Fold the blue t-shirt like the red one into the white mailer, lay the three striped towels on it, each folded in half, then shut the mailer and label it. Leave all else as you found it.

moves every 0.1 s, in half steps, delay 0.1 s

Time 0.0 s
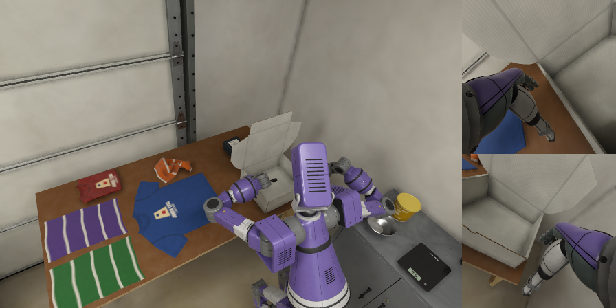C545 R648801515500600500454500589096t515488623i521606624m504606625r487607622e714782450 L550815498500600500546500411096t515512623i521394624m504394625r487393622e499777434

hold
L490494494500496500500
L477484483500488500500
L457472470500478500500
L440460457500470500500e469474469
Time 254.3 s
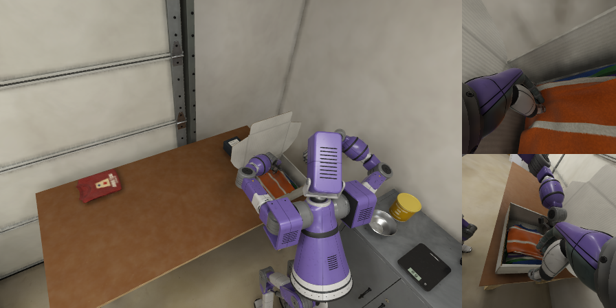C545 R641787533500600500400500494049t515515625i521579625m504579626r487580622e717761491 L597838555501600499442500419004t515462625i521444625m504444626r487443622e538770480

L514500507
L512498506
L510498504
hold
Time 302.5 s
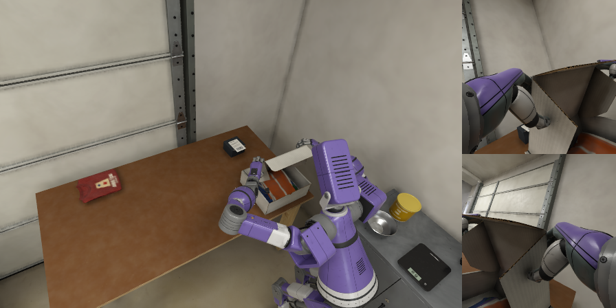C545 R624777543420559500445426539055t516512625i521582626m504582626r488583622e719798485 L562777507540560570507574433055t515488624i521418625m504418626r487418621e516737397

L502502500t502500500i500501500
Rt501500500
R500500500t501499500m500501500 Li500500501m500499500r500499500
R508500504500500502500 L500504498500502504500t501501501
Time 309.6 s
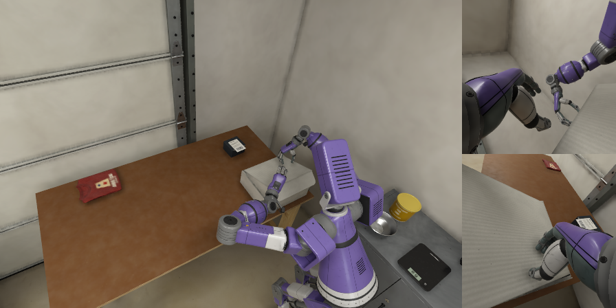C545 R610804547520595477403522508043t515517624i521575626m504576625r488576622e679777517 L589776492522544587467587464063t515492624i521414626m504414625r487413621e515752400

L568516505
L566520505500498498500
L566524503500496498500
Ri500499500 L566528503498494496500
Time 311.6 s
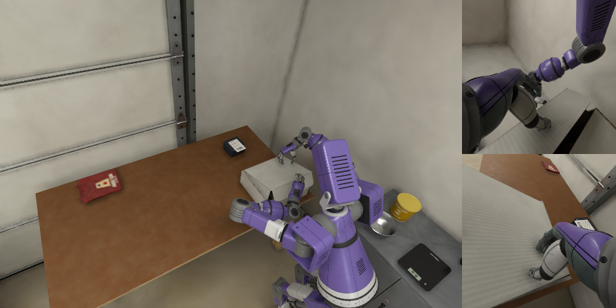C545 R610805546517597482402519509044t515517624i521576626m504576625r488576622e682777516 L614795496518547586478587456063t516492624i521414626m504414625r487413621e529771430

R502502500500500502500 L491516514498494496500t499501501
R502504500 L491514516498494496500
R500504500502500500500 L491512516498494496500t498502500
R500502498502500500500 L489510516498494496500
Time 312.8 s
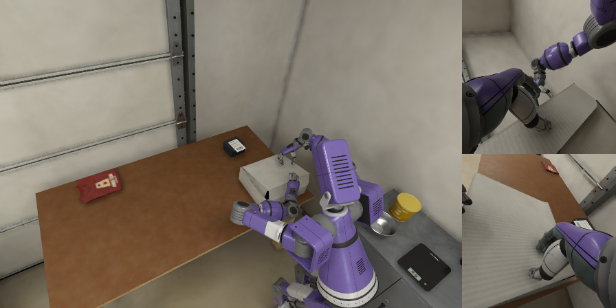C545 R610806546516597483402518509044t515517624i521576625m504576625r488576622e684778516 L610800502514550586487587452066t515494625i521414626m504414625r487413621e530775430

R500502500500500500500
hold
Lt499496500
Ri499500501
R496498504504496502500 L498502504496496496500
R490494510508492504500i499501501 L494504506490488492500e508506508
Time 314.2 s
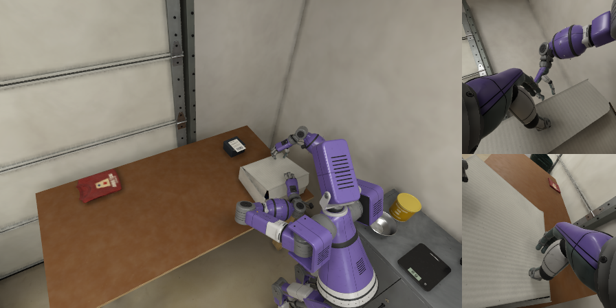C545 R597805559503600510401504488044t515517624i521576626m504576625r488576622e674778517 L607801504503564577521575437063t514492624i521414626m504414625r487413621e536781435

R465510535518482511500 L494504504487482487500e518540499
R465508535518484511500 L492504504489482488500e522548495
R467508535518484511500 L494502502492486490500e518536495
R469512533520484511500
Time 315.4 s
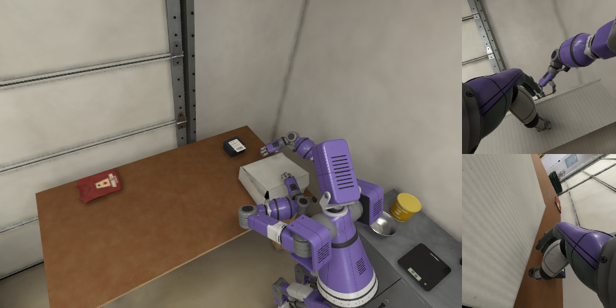C545 R583821576478591536409495458044t515517624i521576626m504576625r488576622e660783515 L605802504501571571536566434065t514494625i521414626m504414625r487413621e540790435

R506512492
hold
Lt501497500
hold
hold
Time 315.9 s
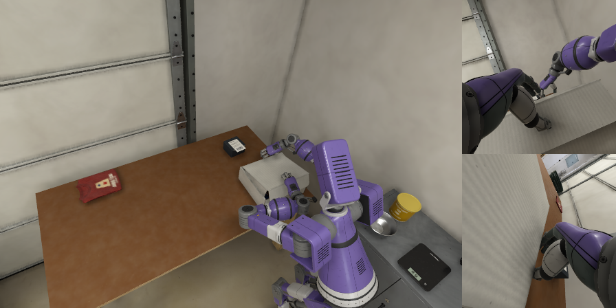C545 R584822575478591537409495458044t515517624i521576626m504576625r488576622e662784515 L605802504501571571536566434064t515493625i521414626m504414625r487413621e540790435

hold
L498500504t500497500e502514492
L498498506e504520490
Rt501500500 L498496506e504518490
L496494506e502512492
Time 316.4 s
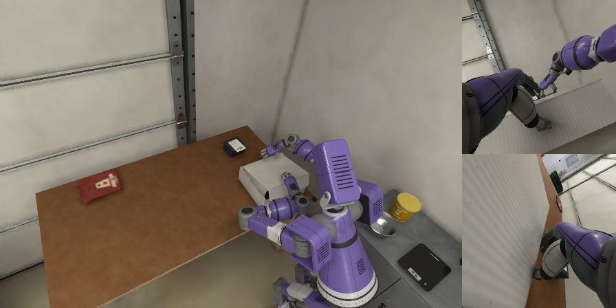C545 R584822575478591537409495458044t515517624i521576626m504576625r488576622e662784515 L605802505501571571536566434065t515494625i521414626m504414625r487413621e541792433

Ri500500499 L496492506t500496499e502512494
L496492506t500495499e504512494
L498492504e504512494
Ri500501500 L498490504t499495500e504512494
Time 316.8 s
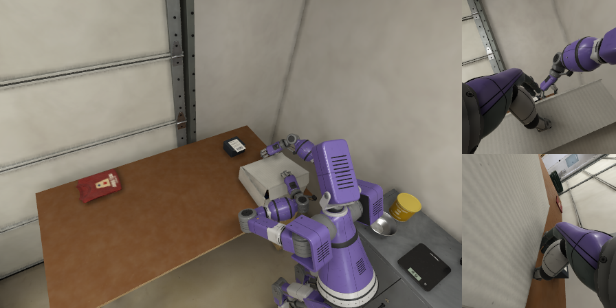C545 R584822575479591537409495458043t515517624i521576625m504576625r488576622e662784515 L604800505501571571536566434064t516493624i521414626m504414625r487413621e541795432

L498492504e506514494
L498492506e506514494
L498494504t498496501e506514494
Ri501501501 L498494504e504510494
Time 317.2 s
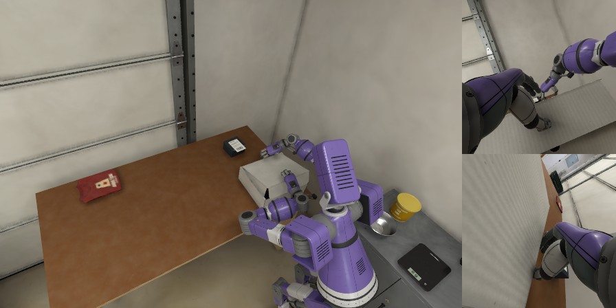C545 R584822575478591537409495458044t515517624i521576625m504576625r488576622e662784515 L604798506501571571536566434064t516492624i521414626m504414625r487413621e543798431

hold
hold
hold
L498502504
Rt502499501i500499500 L496502506
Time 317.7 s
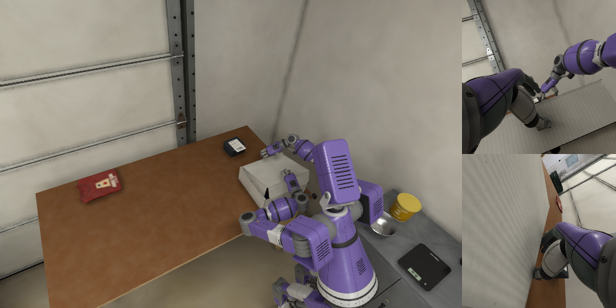C545 R584822575478591537409495458044t515517624i521577626m504576625r488576622e661784515 L604798506501571571536566434064t515493625i521414626m504414625r487413621e543798430

L496502506
L494502508502500502500
L494502510
Rt501501500 L494502510
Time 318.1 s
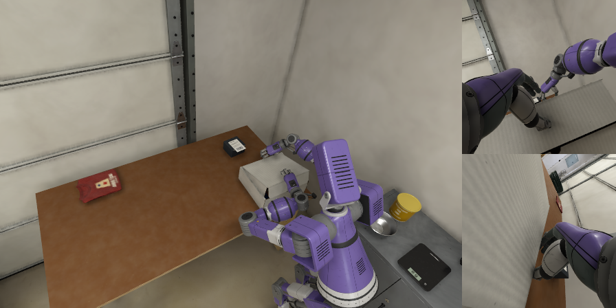C545 R584822575478591537409495458045t515516625i521577626m504576625r488576622e661784515 L603798507501570571535566434064t515493625i521414626m504414625r487413621e543798430

L494502510t498496499
Rt501501499 L494502510
L494502510
Rt502501499 L494502508
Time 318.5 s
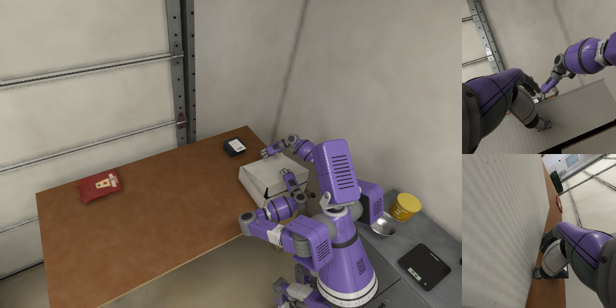C545 R584822575478591537409495458044t515517625i521576626m504576625r488576622e661784515 L603798508501570571535566434065t515494624i521414626m504414625r487413621e542798430

L496502506t499494500
Ri501499499
hold
Lt499494501
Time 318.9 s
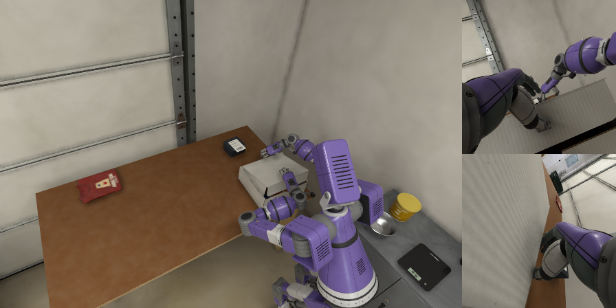C545 R584822575478591537409495458043t515518624i521575625m504576625r488576622e661784515 L602798509501570571535566434065t515494624i521414626m504414625r487413621e542797430

Lt499493501
Ri501501500 L498506504500498500500
Rt501500501 L498508504
Ri501501501 L498512502
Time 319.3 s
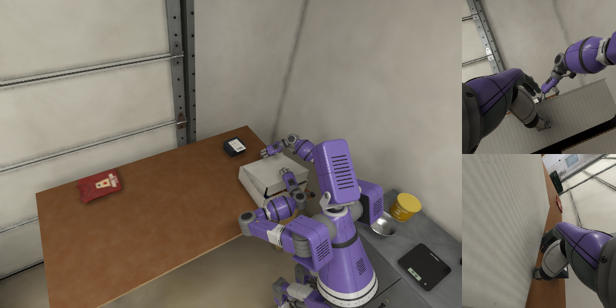C545 R584822575478591537409495458043t515518624i521575625m504576625r488576622e661784515 L602799509500571571536566434063t515492625i521414626m504414625r487413621e542798430

Rt501499501 L498514502
Ri500501501 L498516502
R500502498 L498516502
L498516502t500496500
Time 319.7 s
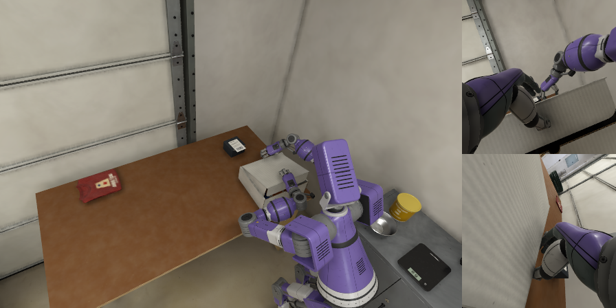C545 R584822575478591537409495458045t515516625i521577626m504576625r488576622e661784515 L602801509500571571536566434063t515492625i521414626m504414625r487413621e543799429

Rt502501500 L498514502
L500514502
L500516502
L500516502t499496500
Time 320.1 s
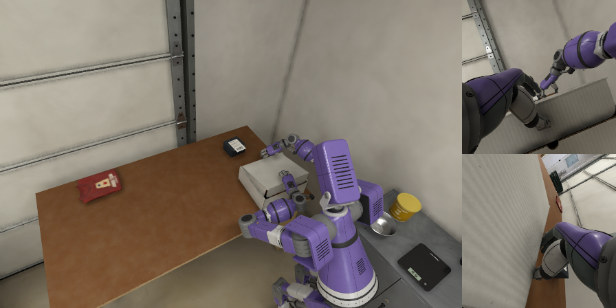C545 R584822575478591537409495458045t515517625i521577626m504576625r488576622e661784515 L603803508500571571536566434063t515492625i521414626m504414625r487413621e543800428

Rt502501499i501500499 L500512502
Rt502502499
Lt500497500
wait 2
Rt501500500 L500504500
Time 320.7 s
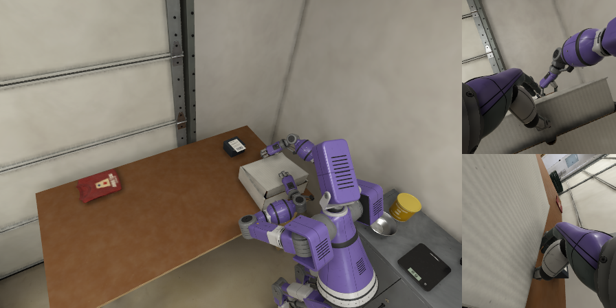C545 R584822575478591537409495458042t515518624i521576625m504576625r488576622e661784515 L603805508500571571536566434063t515492624i521414626m504414625r487413621e543801427

L502506496t500497500
Rt501499501i501501501 L504508490
L506508488
L509508486t500498500
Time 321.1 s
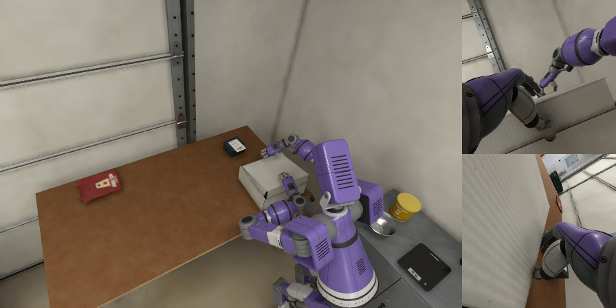C545 R584822575478591537409495458044t515517624i521577626m504576625r488576622e661784515 L603806506500571571536566434062t515491624i521414626m504414625r487413621e543802427

L511508486
L508510488t500502500
L506512490
L504516492t500503500e500502496
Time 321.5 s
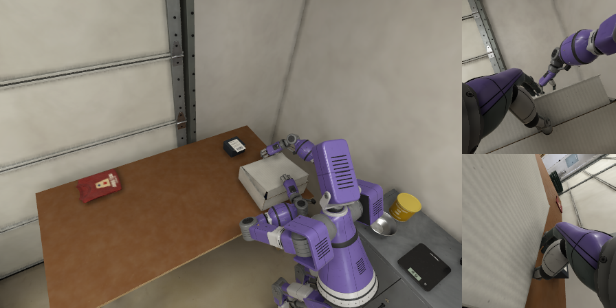C545 R584822575478591536409495458044t515517625i521577626m504576625r488576622e662784515 L605808504500570571536566434062t515491624i521414626m504414625r487413621e544804426

L504518494e498502496
Ri500499500 L502520494
L502524496r501502500
L502524498
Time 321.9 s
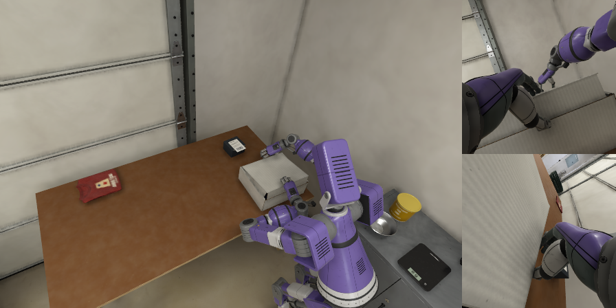C545 R584822575478591536409495458044t515517625i521576626m504576625r488576622e662784515 L606812503500570571536566434064t515493624i521414626m504413625r487412621e545805425

L502522498m500501500
L502522498
Rt501500499 L500524500m500501500r500502501
Ri500500499 L500522500
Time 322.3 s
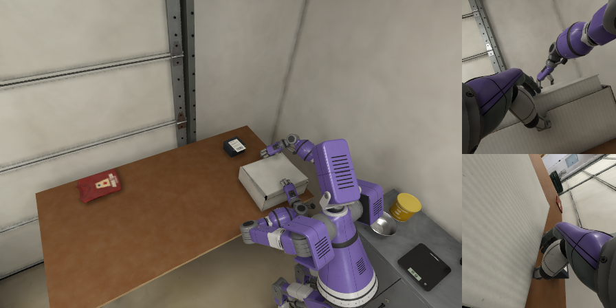C545 R584822575478591536409495458044t515517625i521576626m504576625r488576622e662784515 L606816503500570571536566434064t515493624i521414626m504413625r488413621e545806423

L500518500m500501500
L500510500
hold
hold
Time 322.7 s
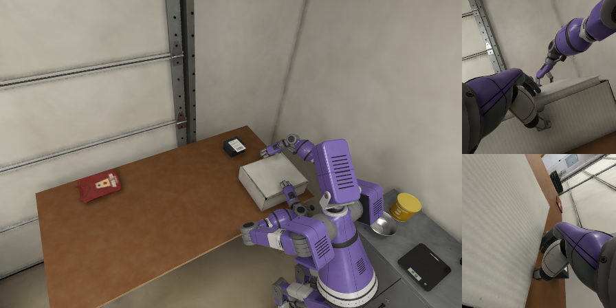C545 R584822575478591537409495458043t516518624i521576625m504576625r488576622e662784515 L606818502500570571536566434064t515493624i521414626m504414625r488413622e545807422

hold
Rt500499501i500500501 L500504500500502498500r499501500
L500506500498502498500r499501499
Ri500500501 L500508500
L500508500
L500510500
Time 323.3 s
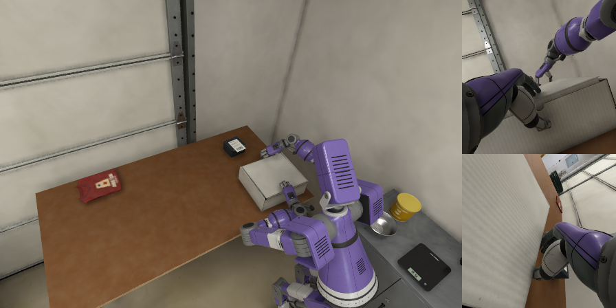C545 R584822575478591537409495458045t515517625i521576626m504576625r488576622e662784515 L606820502501571571536566434064t515493624i521414626m504414625r487413621e545807421

L500508500
L500508500
L500508500
Rt500501500 L500508500r500501501
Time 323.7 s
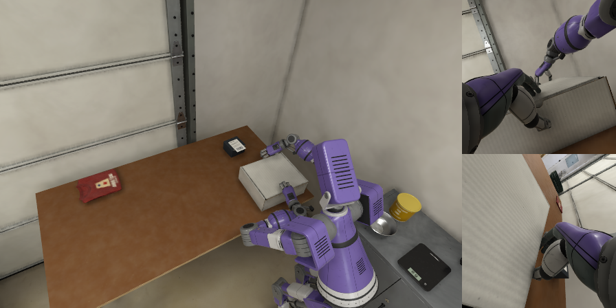C545 R584822575478591537409495458045t515517625i521576626m504576625r488576622e662784515 L606821502501571571536566434064t515493624i521414626m504414625r487413621e545808421

Ri501500499 L500508500
L500508502r501501501
L500508502
L500508500
